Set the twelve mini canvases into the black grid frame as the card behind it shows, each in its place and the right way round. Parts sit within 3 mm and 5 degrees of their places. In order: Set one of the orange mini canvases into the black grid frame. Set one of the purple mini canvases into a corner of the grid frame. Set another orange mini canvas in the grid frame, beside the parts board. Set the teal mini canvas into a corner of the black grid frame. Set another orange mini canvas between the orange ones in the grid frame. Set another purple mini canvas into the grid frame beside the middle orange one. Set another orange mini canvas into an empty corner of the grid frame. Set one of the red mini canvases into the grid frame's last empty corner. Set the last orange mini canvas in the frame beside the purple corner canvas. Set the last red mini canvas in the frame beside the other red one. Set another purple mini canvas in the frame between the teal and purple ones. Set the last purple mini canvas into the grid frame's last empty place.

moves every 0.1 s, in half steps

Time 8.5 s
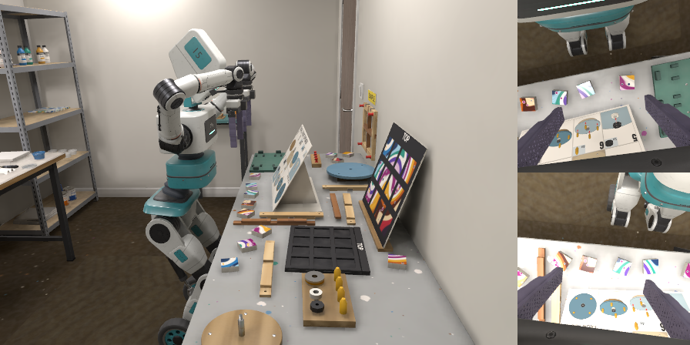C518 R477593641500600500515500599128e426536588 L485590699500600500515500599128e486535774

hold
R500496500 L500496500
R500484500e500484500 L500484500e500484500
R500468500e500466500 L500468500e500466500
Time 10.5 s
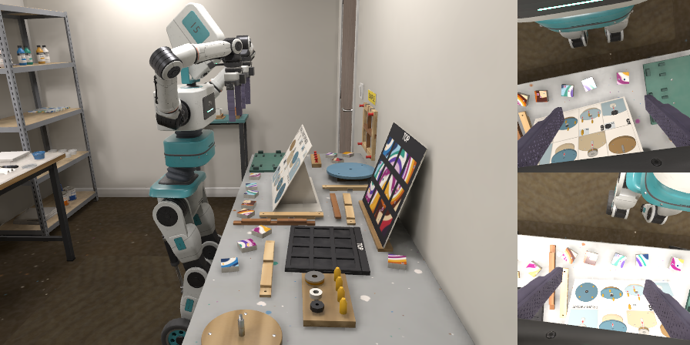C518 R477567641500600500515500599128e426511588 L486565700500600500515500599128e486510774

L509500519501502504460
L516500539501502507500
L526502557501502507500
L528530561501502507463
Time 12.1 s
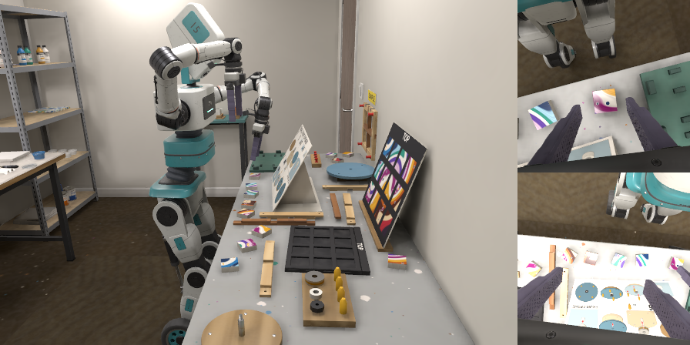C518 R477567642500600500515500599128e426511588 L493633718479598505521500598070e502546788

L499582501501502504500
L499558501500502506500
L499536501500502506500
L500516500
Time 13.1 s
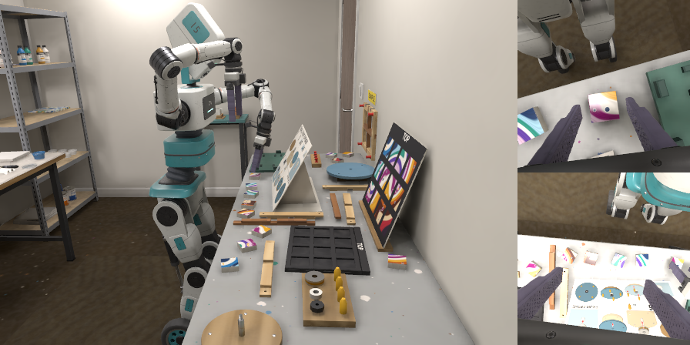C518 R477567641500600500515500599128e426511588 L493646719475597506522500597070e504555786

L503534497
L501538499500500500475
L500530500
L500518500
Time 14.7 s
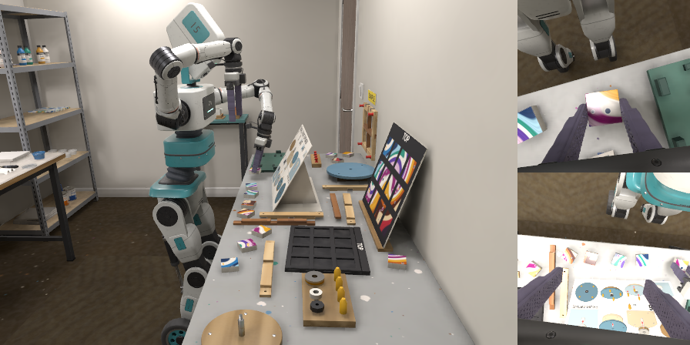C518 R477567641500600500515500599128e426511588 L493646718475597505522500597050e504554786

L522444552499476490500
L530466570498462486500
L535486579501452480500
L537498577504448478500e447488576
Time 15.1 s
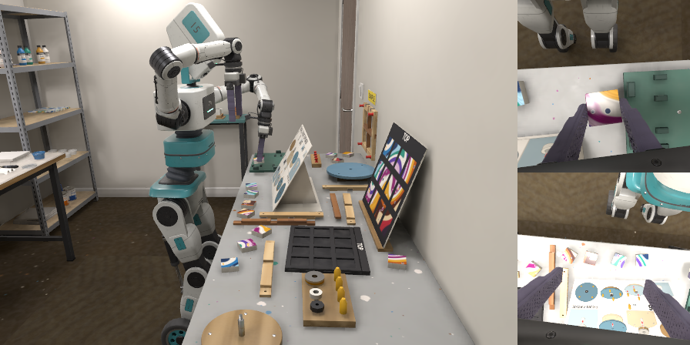C518 R477567642500600500515500599128e426511588 L500636733486599499495500600050e495549804

L534500569505450479500e453490561
L525500550504460483500e465496542
L515500532503472489500
L508502515503486495500
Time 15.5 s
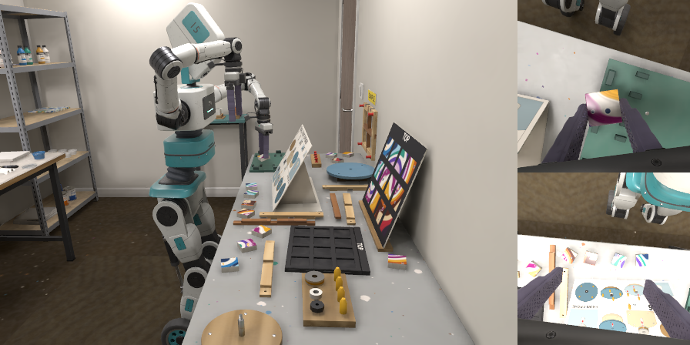C518 R477567642500600500515500599128e426511588 L505636744499600499465501594050e486548815

hold
L500500500
hold
hold
B499500494
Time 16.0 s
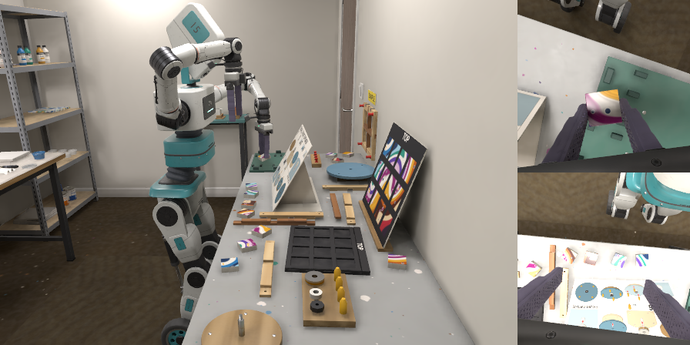C518 R477567642500600500515500599128e426511588 L506637745500600500464500593050e486548815

B496500483
B493500470
B490500458
R499500499 B488501448
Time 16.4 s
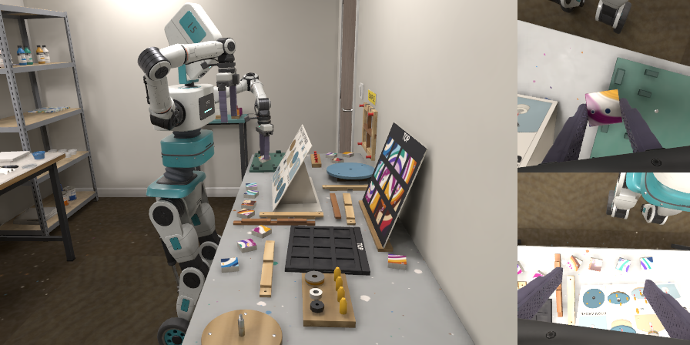C518 R469567637500600500523500597128e413511587 L506637737500600500472500596050e493548808

R499500499 L500500497 B486501439
B485501432
B484501428
R499500499 B483501425
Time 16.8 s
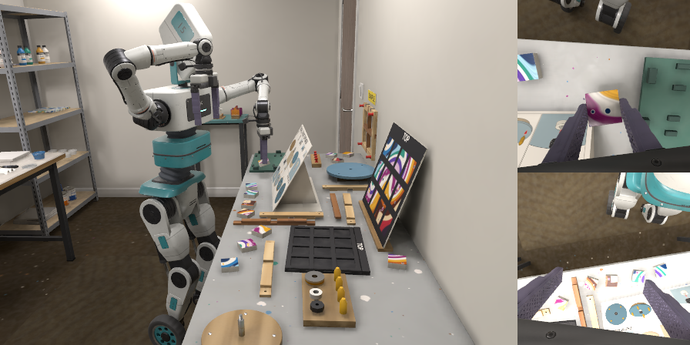C518 R451567628500600500539500592128e383511590 L505637721500600500489500599050e505548791

B483501423
B483501424
B484501428
B485501433
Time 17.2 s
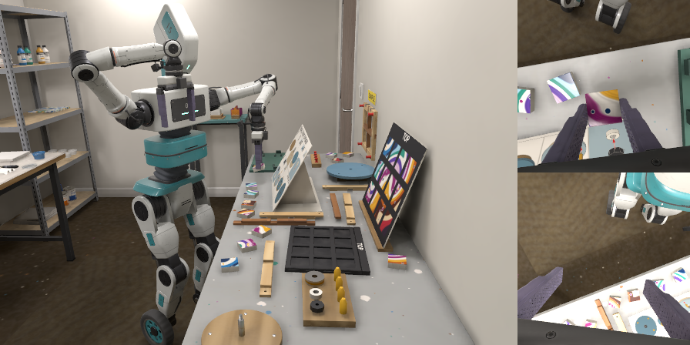C518 R421567622500600500562500579128e350511601 L497637698500600500514500599050e515548768

B486501440
B488501448
B491501459
L501500501 B494500470
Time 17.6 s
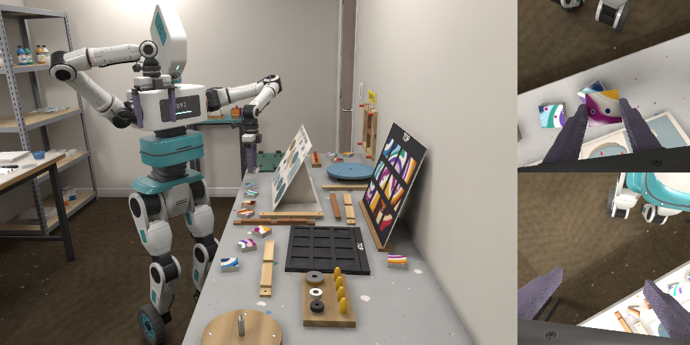C518 R403567623500600500573500568128e329511613 L490636686500600500530500595050e519548752

R503500500 B496500482
R503500500 B500500492
L501500501 B508500489
B519499476
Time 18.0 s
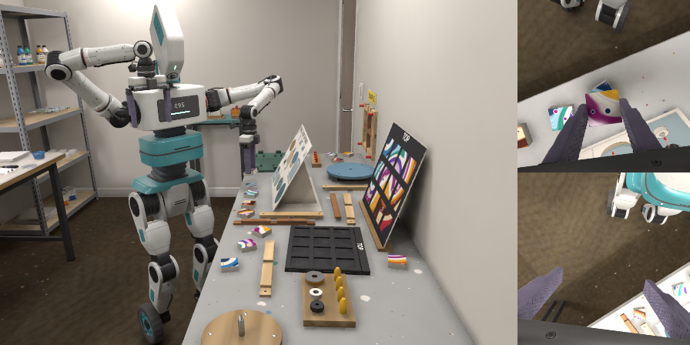C518 R399567623500600500576500565128e325511616 L489636682500600500534500594050e521548747

L502502496 B531499459
B541498446
R500502497 B548497437
B552497431
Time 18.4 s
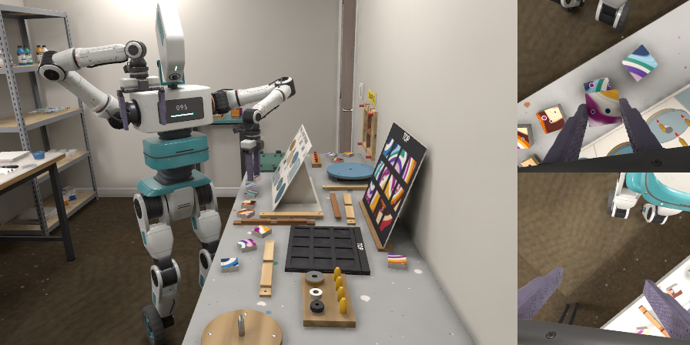C518 R395567609500600500585500552128e321511614 L493637653500600500548500588050e533548713

L499500499 B552497430
R497500500 B550497433
B545497440
B538498450
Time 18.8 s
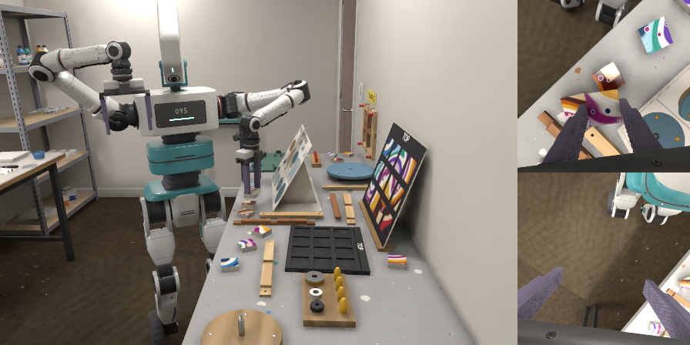C518 R387567593500600500593500536128e314511612 L491637619500600501563500577050e543548666

B527499463
R501498501 B515499478
hold
R501498504 L501498504
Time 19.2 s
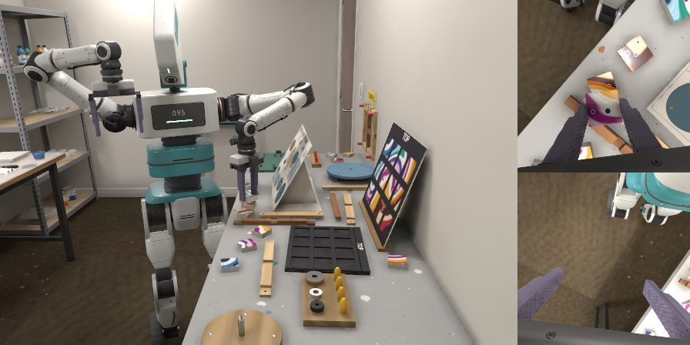C518 R381567586500600500596500527128e311511611 L487637602500600501571500571050e543548648

hold
hold
hold
hold
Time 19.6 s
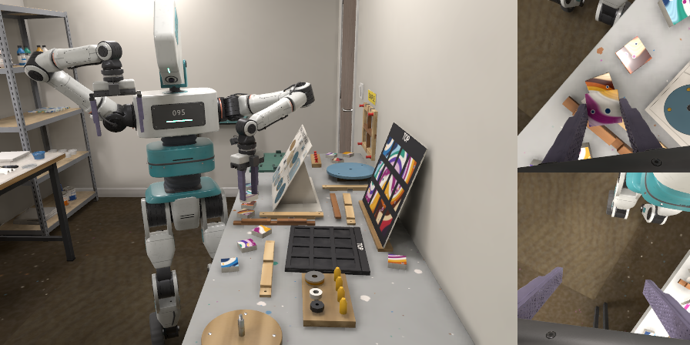C518 R382567587500600500596500527128e312511612 L488637603500600500570500571050e543548649

hold
L507500493501488501500
L517500483503474503500
L533500468504456504500
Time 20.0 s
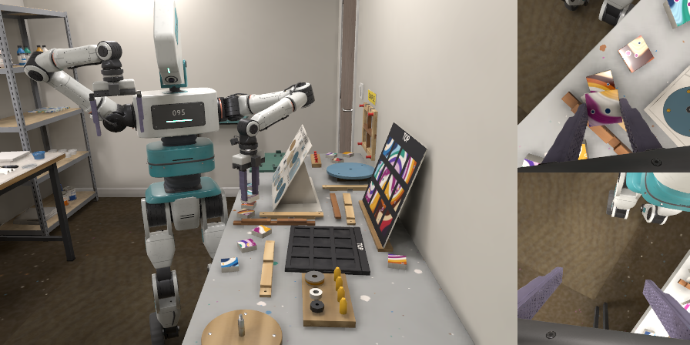C518 R381567586500600500596500527128e312511611 L489637601498600501563500577050e544549649

L550500450502438506500
L566500433502428506500
L577500421501424507500e499504496
L583500416501424507500e496502490
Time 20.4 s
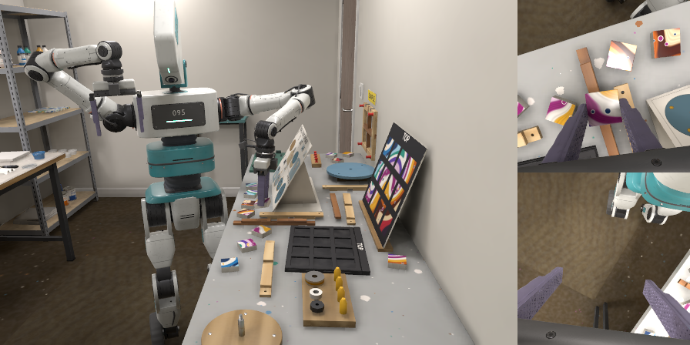C518 R382567586500600500596500527128e312511611 L500637590493600502524500597050e544550650

L587500412500424508500e493506480
L589500410497424508500
L589500410495424507500
L589500407494422505500
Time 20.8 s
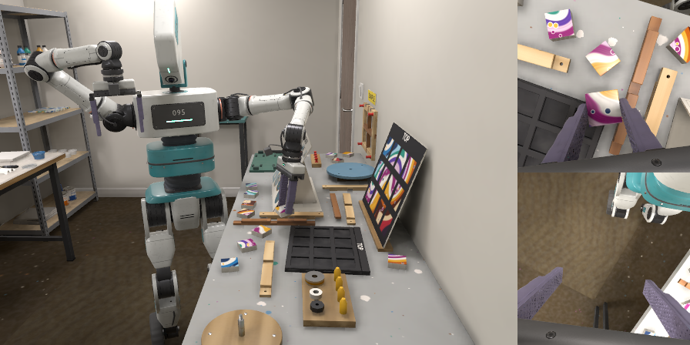C518 R382567586500600500596500527128e312511611 L522637568486599495460499592050e542553644

L589504407494422505500
L587512409493424504500
L584522414493424504500
L568534432491426502500
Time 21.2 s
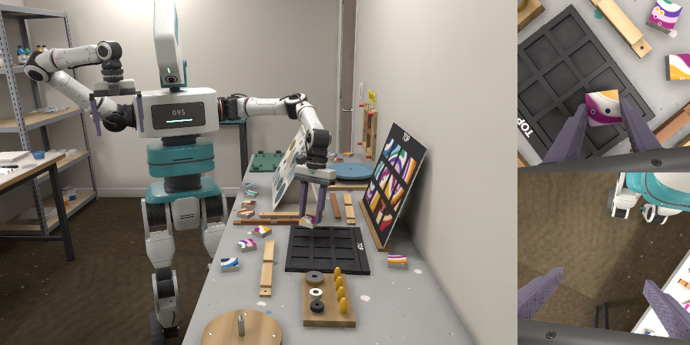C518 R382567586500600500596500527128e311511611 L540639549488598484416499555050e536558633

L548544452490430501500
L526542475492448500500
L510530491494468500500
L503514497497484500500
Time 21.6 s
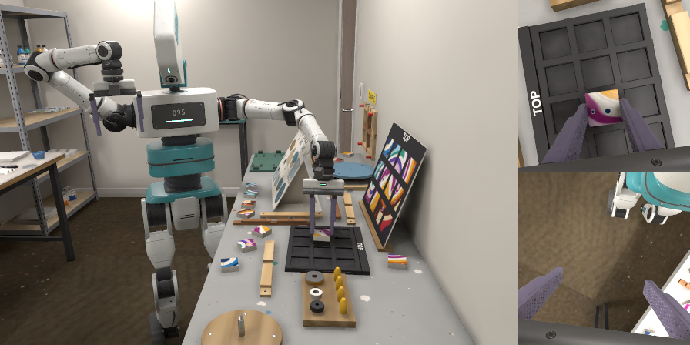C518 R382567586500600500596500527128e312511611 L547647542495597475402500518050e534563631

L500506500
hold
hold
L498500504501500499500e499492501
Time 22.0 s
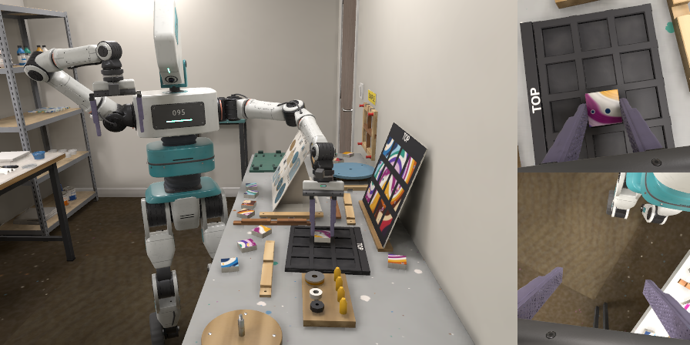C518 R382567586500600500596500527128e312511611 L547648542496597474401500515050e534563631

L500502508e501488501
L501502507e503492503
L501506504e503502503
L499514501
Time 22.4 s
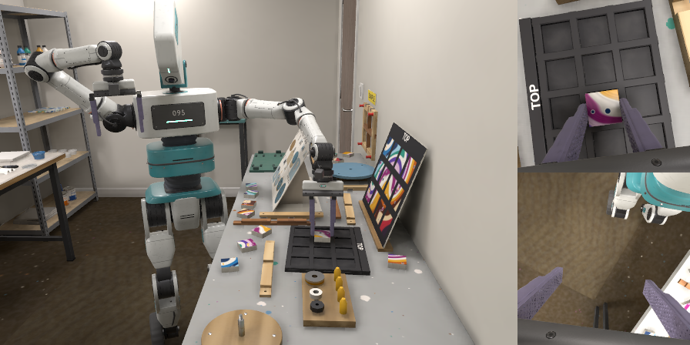C518 R381567586500600500596500527128e312511612 L547649544497597475401500515050e535562631

L499516501500500500510
L500512500500500500505
L500506500
hold
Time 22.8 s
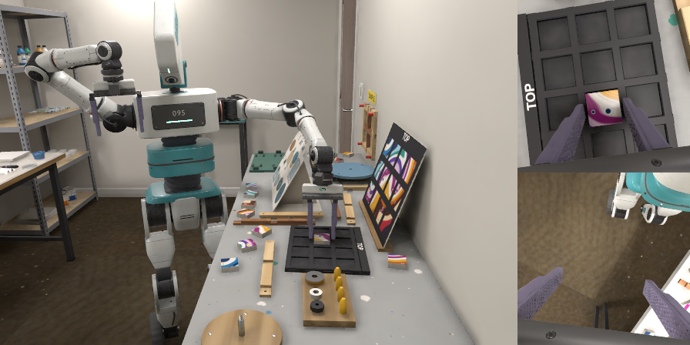C518 R382567586500600500596500527128e312511612 L547651544496597475401500515059e534563631

hold
hold
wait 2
L500490500
L497476500
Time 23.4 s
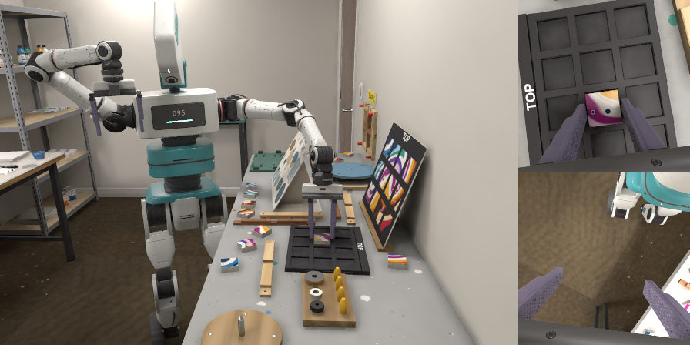C518 R382567586500600500596500527128e312511612 L547650544496597475401500515055e535563631

L486460499
L467452500501504499515
L434460498504514499500
L403476496507528499500
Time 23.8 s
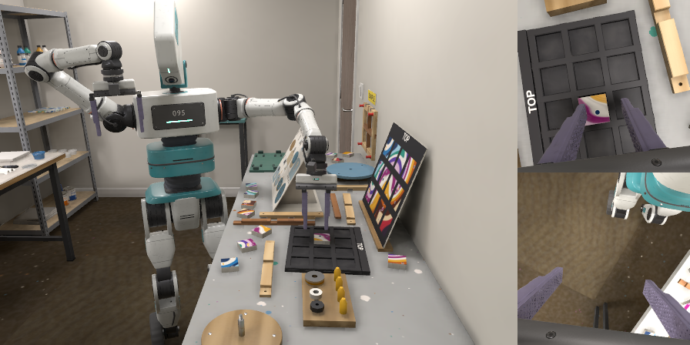C518 R382567586500600500596500527128e312511611 L542642544497597475402501517055e535557632

L386488495509540498500
L384496496513550497500
L385500498513554494500
L387502496512554495500e452492455
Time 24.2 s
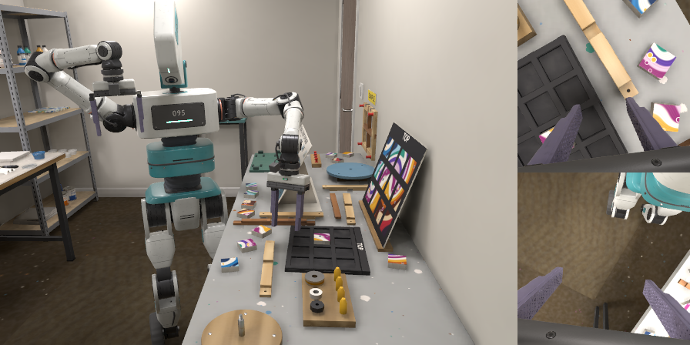C518 R382567586500600500596500527128e312511612 L518640543493599485412501548070e528555624

L388502498510554494500
L393504497510554491500
L405510496509554489500
L425514497508552491500
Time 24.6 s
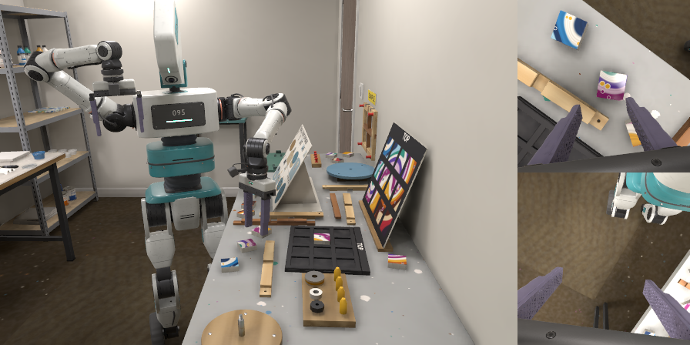C518 R381567586500600500596500527128e312511611 L492641542496600497443501582070e515554614

L456518499505542493500
L483518502503528495500
L496512501502514496500
hold
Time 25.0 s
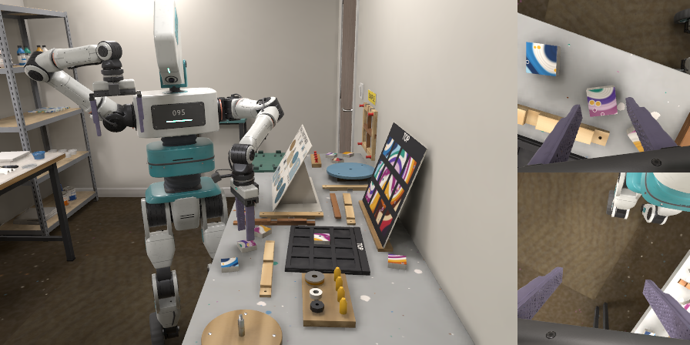C518 R382567586500600500596500527128e312511611 L485645542501600500463500593070e509557610

L501500499
hold
hold
hold
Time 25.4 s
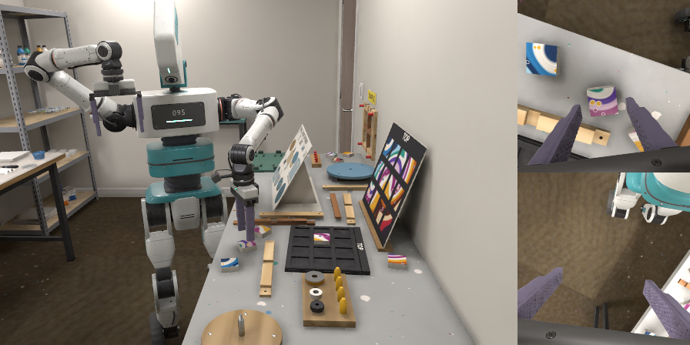C518 R382567586500600500596500527128e312511611 L486645542501600500463500593070e509557610

L501514499499502501500
L503530497500504503500
L503540497
L500540500500502500475
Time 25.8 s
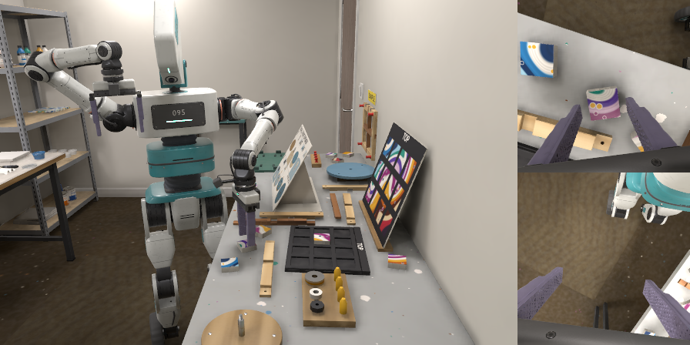C518 R382567586500600500596500527128e312511611 L486650542500600500465500594070e509560610

L500530500
L500516500
L500506500
hold
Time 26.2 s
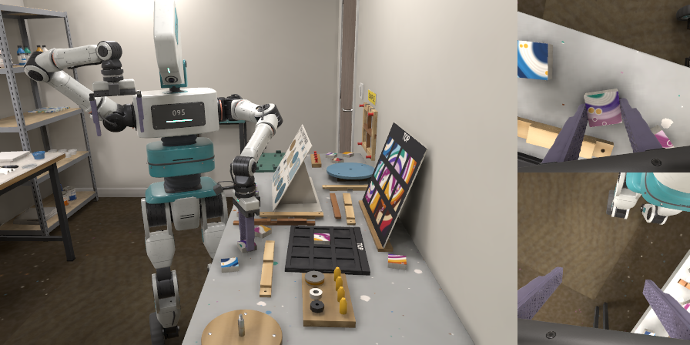C518 R382567586500600500596500527128e312511611 L486654542500600500465500594050e508563610

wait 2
L499502501500500500494
hold
L500502500
hold
L500496500
L500486500
L501468499
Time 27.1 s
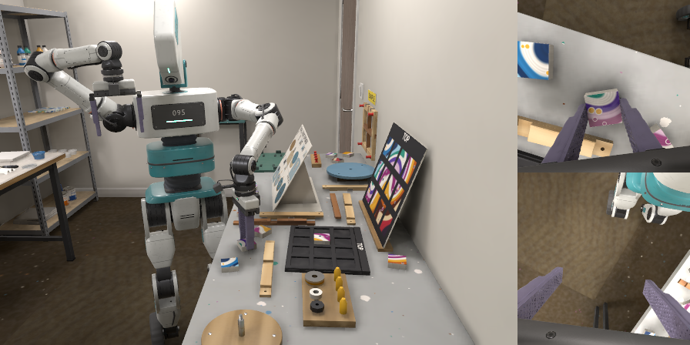C518 R382567586500600500596500527128e312511611 L486652542500600500466500594050e509562610

L503452500
L511448506501492501500
L525456513501480501500
L536466516500462500500
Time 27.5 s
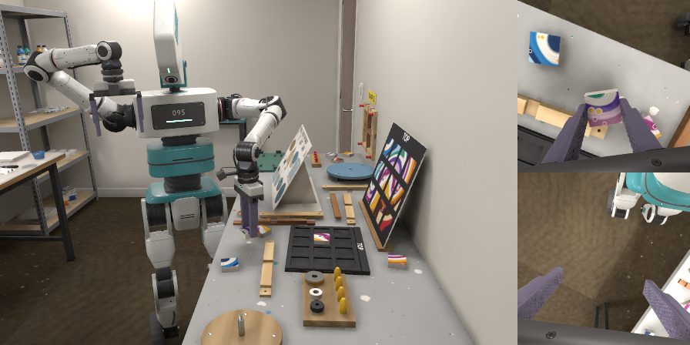C518 R381567586500600500596500527128e312511611 L490642543500600500456500590050e512556612

L546476518500442500500e529472520
L548484521500428500500
L550490523500422500500
L551494524503418500500
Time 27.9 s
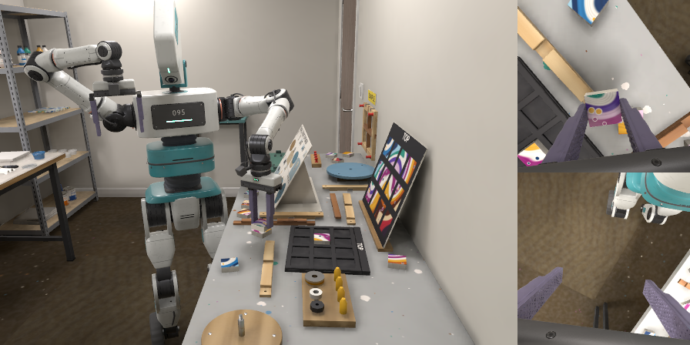C518 R382567586500600500596500527128e312511611 L500639548500600499416500554050e519551618

L551496524503418500500
L552498523501418499500
L552500523500420500500
L551500524500420500500
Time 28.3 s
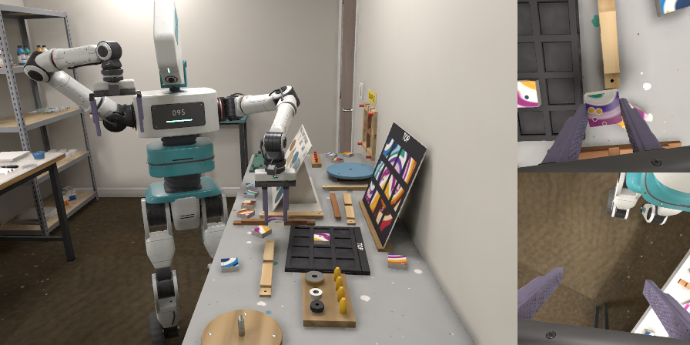C518 R381567586500600500596500527128e312511611 L512639553500600500400500495050e525549623

L550500523500418500500
L550504523501418499500e524502527
L552504523501418499500e524508524
L552508523500418500500e527512527
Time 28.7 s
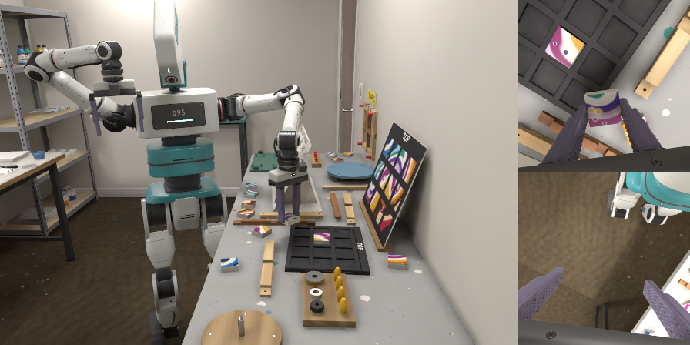C518 R381567586500600500596500527128e312511611 L523639558500600500422500438050e531549629

L550512523500418500500e525514528
L546522521501420499500e516512518
L540530518501424499500e511512512
L529532512500438500500e512524511
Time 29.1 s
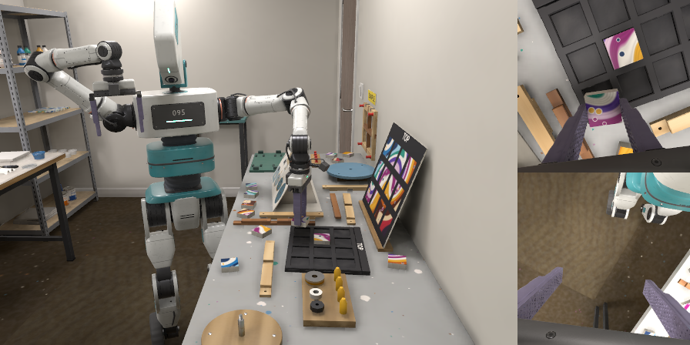C518 R381567586500600500596500527128e312511611 L532644562501600500469500405050e535552633

L514530506500456500500
L504520502500474500500
L500508500
hold
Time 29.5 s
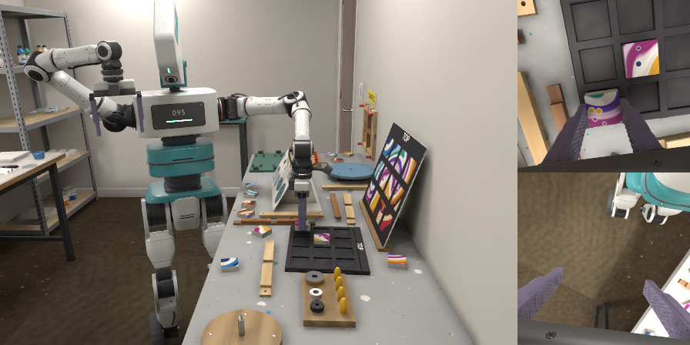C518 R381567586500600500596500527128e312511611 L533648563500600500485500401050e536555634

L500500500
hold
L499502499
L496508498
L496514498
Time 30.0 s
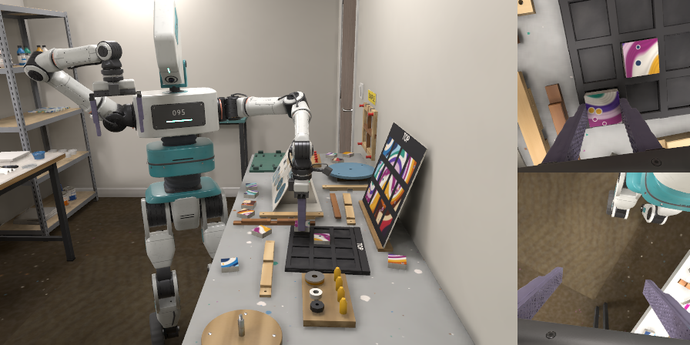C518 R381567586500600500596500527128e312511611 L533649563500600500485500401050e536556633

L500518500
L500516500500498500510
L500510500500498500505
L500504500
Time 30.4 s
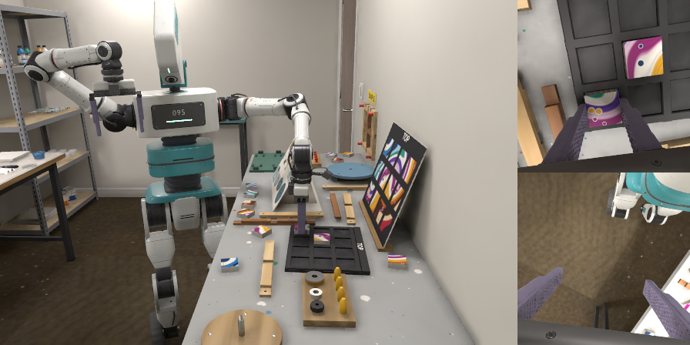C518 R382567586500600500596500527128e312511611 L533652563500600500485500401050e535557633

hold
hold
hold
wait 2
L500490500
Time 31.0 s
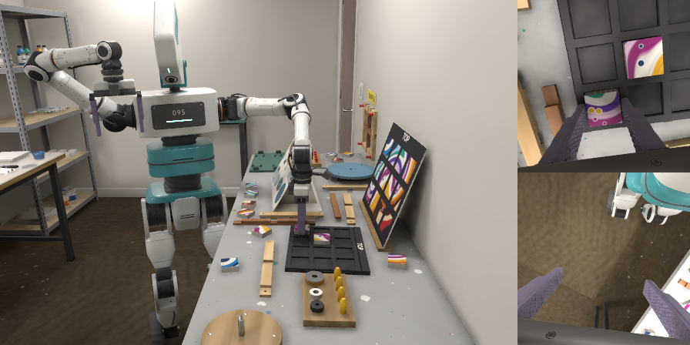C518 R382567586500600500596500527128e312511611 L533652563500600500485500401055e535557633

L499476501
L491458508
L481450517500504500515
L463460533499516499500
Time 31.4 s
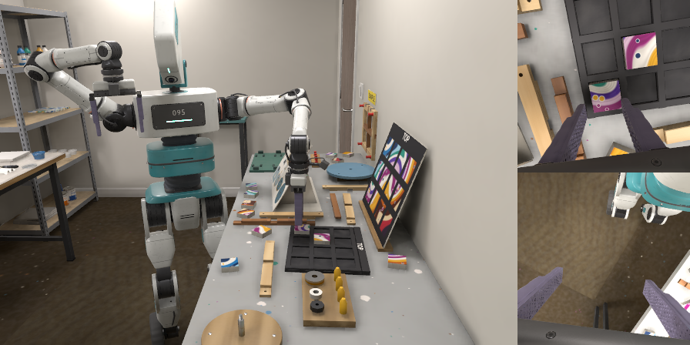C518 R382567586500600500596500527128e312511611 L531644564500600500484500401055e537553636

L449476548499530496500
L444486555498550494500
L442492555496566493500
L440496553496576493500
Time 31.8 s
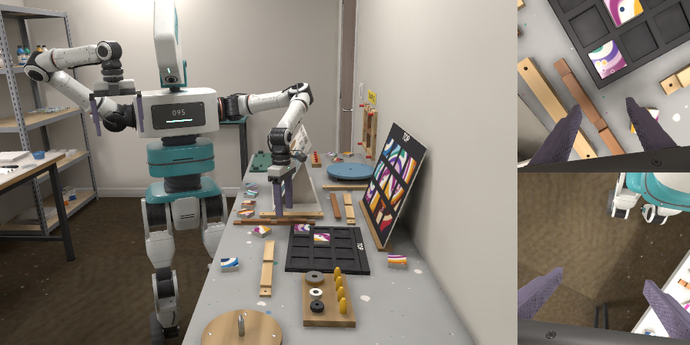C518 R382567586500600500596500527128e312511611 L518640577505600496445499417070e541548645

L440498553496580493500e511488530
L437500553495580494500e515506532
L437500553492580494500e520516541
L437500553492580497500
